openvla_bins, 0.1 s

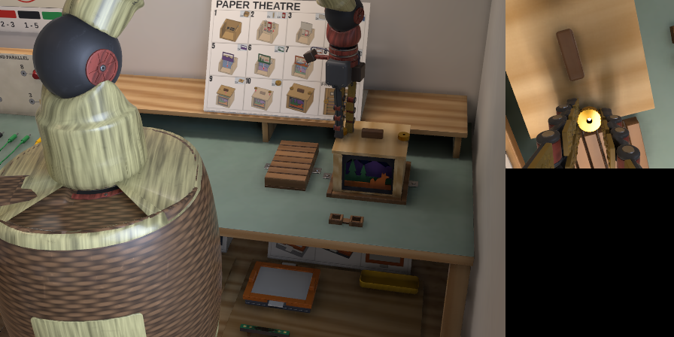R 209 -98 1602, 5 85 52, -46 49 -75, 22. Base. Camera 1708, -5 -85 -52

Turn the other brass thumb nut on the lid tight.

128 128 128 129 141 136 25 128 128 128
